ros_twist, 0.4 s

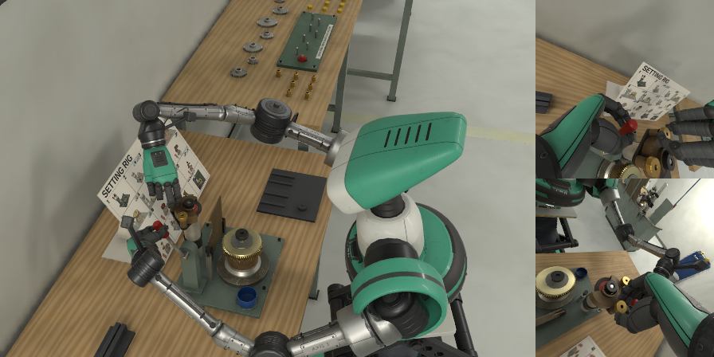R 585 -115 311, 1 0 -100, -37 93 0, 20, tips 15 29 125, 24 65 126, 6 63 125, -10 40 66, -22 39 59. L 611 -48 262, -40 -87 -29, -83 22 51, 16, tips 15 -31 124, 23 -62 125, 6 -62 125, -10 -43 56, -22 -42 51. Base. Camera 337 923 1321, 0 -74 -67, -100 -1 1

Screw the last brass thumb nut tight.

right_twist: {linear: {x: -0.002, y: -0.001, z: 0.000}, angular: {x: -0.01, y: -0.02, z: -1.81}}
right_gripper: {position: 0.004}
right_thumb: {thumb_x: 0.003, thumb_y: 0.027, thumb_z: -0.008}
right_index: {index_x: -0.002, index_y: -0.012, index_z: -0.005}
right_middle: {middle_x: -0.001, middle_y: -0.007, middle_z: -0.005}
right_ring: {ring_x: 0.000, ring_y: 0.001, ring_z: -0.013}
right_little: {little_x: 0.003, little_y: 0.000, little_z: -0.011}
left_twist: {linear: {x: 0.000, y: 0.000, z: 0.000}, angular: {x: 0.00, y: 0.00, z: 0.00}}
left_gripper: {position: 0.001}
left_thumb: {thumb_x: 0.000, thumb_y: 0.000, thumb_z: 0.000}
left_index: {index_x: 0.000, index_y: 0.000, index_z: 0.000}
left_middle: {middle_x: 0.000, middle_y: 0.000, middle_z: 0.000}
left_ring: {ring_x: 0.000, ring_y: 0.000, ring_z: 0.000}
left_little: {little_x: 0.000, little_y: 0.000, little_z: 0.000}
cmd_vel: {linear: {x: 0.000, y: 0.000}, angular: {z: 0.000}}
